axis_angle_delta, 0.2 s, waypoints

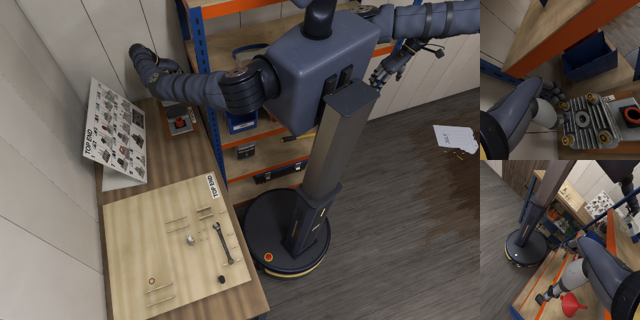R 18 -466 242, 0 0 -100, 13 99 0, 96, tips 15 -12 123, 21 106 124, 4 106 125, -13 107 122, -28 104 102. L 637 210 188, 0 0 -100, 4 100 0, 29, tips 15 -25 125, 24 -69 125, 6 -69 125, -10 -40 66, -21 -39 60. Base. Camera -420 559 1135, 47 -30 -83, -58 -81 -4

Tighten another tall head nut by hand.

right position: 0.0 0.0 0.0; rotation: 0.22 -0.01 0.98 0.3; thumb: 0.0 0.0 0.0; index: 0.0 0.0 0.0; middle: 0.0 0.0 0.0; ring: 0.0 0.0 0.0
left position: -0.1 0.0 0.0; rotation: 0.01 0.01 1.00 27.8; gripper: 2.8; thumb: 0.0 -0.1 -0.1; index: 0.0 0.0 0.0; middle: 0.0 0.0 0.0; ring: 0.0 0.1 -0.1; little: 0.0 0.0 -0.1
base: 0.0 0.0 0.0
